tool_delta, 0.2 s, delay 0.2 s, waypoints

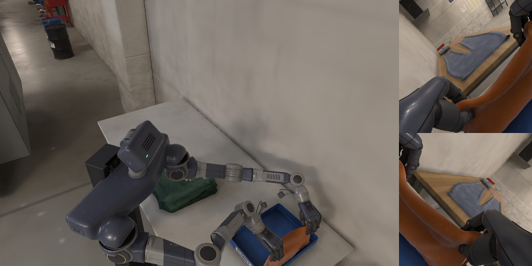R 317 1100 628, 20 96 -18, 72 -26 -64, 2, tips 13 40 123, 26 55 125, 4 58 126, -13 51 122, -27 51 109. L 490 1100 741, 8 97 -24, -30 26 92, 1, tips 19 -39 124, 20 -57 127, 5 -52 125, -13 -47 121, -27 -49 109. Base. Camera 1231, 0 59 81, 100 1 0

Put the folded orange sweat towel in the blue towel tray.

R502489502499500500498t506531484i493483492m501489495r500500499l500501500 L503512503500500500499t500467483i499525489m500511494r500500500l500499500 B500500500
